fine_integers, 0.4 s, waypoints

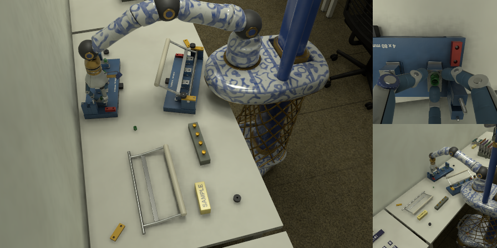R 674 -9 75, 1 0 -100, 63 77 1, 25, tips 0 -21 147, 18 10 147, -18 10 147. Base. Camera 575 1054 1158, -15 -60 -78, -97 25 0
67356,-944,7513,10561,29553,98,2518,0,-2059,14660,1779,1012,14655,-1805,1014,14651,0,0,0

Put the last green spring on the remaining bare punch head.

67361,-929,11062,10562,29553,98,2544,0,-2009,14653,1788,1070,14651,-1869,1058,14647,4,11,4
